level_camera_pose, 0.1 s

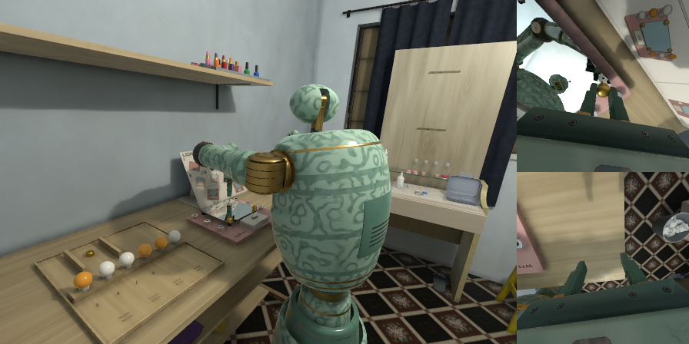R 194 356 1265, 0 100 1, 47 -1 88, 62. L -125 422 1147, 1 100 -1, 2 1 100, 21. Base. Camera 500, 1 26 97, 100 -5 0
R548589566500600501547499588062 L469606537501600499502501600021 B500500500

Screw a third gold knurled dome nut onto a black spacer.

L469606537501600500502500600015
